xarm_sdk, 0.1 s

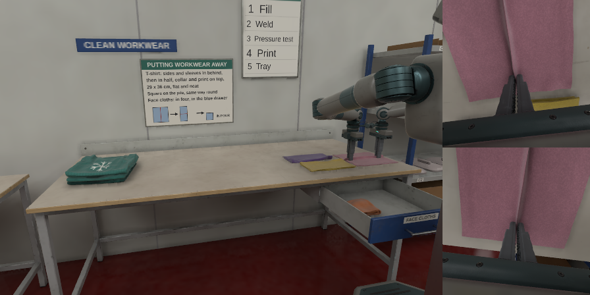R 641 -258 815, 1 0 -100, 100 0 1, 5. L 639 -64 816, 0 -1 -100, -100 0 0, 5. Base. Camera -725 997 1285, 95 -19 -24, -20 -98 -2
right.set_servo_cartesian([641.3, -258.4, 815.5, 179.7, 0.2, 90.0])
right.set_gripper_position(31)
left.set_servo_cartesian([639.1, -64.1, 815.6, -179.8, -0.3, -89.8])
left.set_gripper_position(32)
base.move(0.0, 0.0, 0.0)

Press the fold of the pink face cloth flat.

right.set_servo_cartesian([640.3, -258.6, 813.8, 179.6, 0.2, 90.0])
right.set_gripper_position(35)
left.set_servo_cartesian([639.7, -63.0, 815.0, -179.6, 0.0, -89.5])
left.set_gripper_position(35)
